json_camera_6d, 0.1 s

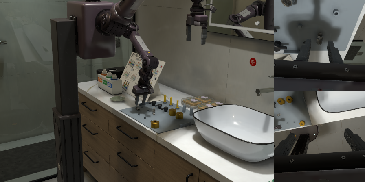R 283 -246 1657, 0 96 29, 44 26 -86, 110. L 19 71 2098, -15 81 57, -90 12 -41, 36. Base. Camera 746, 0 -96 -29
{"right": {"position": [0.283, -0.246, 1.657], "rotation": [0.899, -0.123, 0.419, 0.437, 0.264, -0.860], "gripper": 0.110}, "left": {"position": [0.019, 0.071, 2.098], "rotation": [0.403, 0.574, -0.713, -0.903, 0.123, -0.412], "gripper": 0.036}, "base": [0.000, 0.000, 0.000]}

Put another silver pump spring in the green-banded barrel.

{"right": {"position": [0.284, -0.245, 1.656], "rotation": [0.900, -0.124, 0.419, 0.437, 0.263, -0.860], "gripper": 0.110}, "left": {"position": [0.018, 0.075, 2.102], "rotation": [0.392, 0.576, -0.717, -0.908, 0.119, -0.401], "gripper": 0.036}, "base": [0.000, 0.000, 0.000]}
